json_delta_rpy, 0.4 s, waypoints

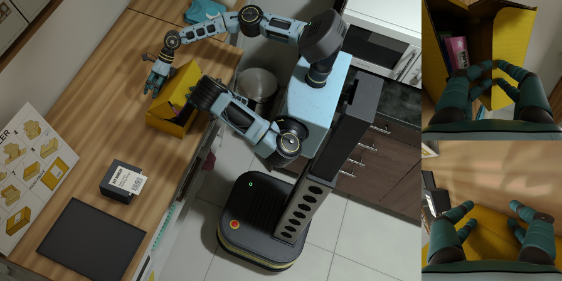R 624 3 72, 10 62 -78, 8 -79 -61, 57, tips 18 -37 131, 19 37 131, -19 37 131, -19 -36 131. L 456 12 148, 97 0 -23, 23 0 97, 6, tips 19 16 130, 19 -6 130, -19 -7 130, -19 17 130. Base. Camera 103 979 1520, 13 -51 -85, -92 -38 8

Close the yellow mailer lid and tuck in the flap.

{"right": {"position": {"x": -45.3, "y": 27.6, "z": 95.2}, "rotation": {"roll": 0.0, "pitch": -0.2, "yaw": -0.2}, "grip": 0.52, "thumb": {"thumb_x": 0.0, "thumb_y": 0.1, "thumb_z": 0.0}, "index": {"index_x": 0.0, "index_y": -0.1, "index_z": -0.2}, "middle": {"middle_x": 0.0, "middle_y": -0.2, "middle_z": -0.5}, "ring": {"ring_x": 0.0, "ring_y": -1.4, "ring_z": 0.2}}, "left": {"position": {"x": 1.5, "y": -0.1, "z": -1.6}, "rotation": {"roll": 0.1, "pitch": 0.9, "yaw": 0.0}, "grip": 0.12, "thumb": {"thumb_x": 0.0, "thumb_y": -2.1, "thumb_z": 0.0}, "index": {"index_x": 0.0, "index_y": -9.5, "index_z": 0.6}, "middle": {"middle_x": 0.0, "middle_y": -9.6, "middle_z": 1.3}, "ring": {"ring_x": 0.0, "ring_y": -2.7, "ring_z": 0.5}}, "base": {"forward": 0.1, "left": 0.0, "turn_left": 0.0}}
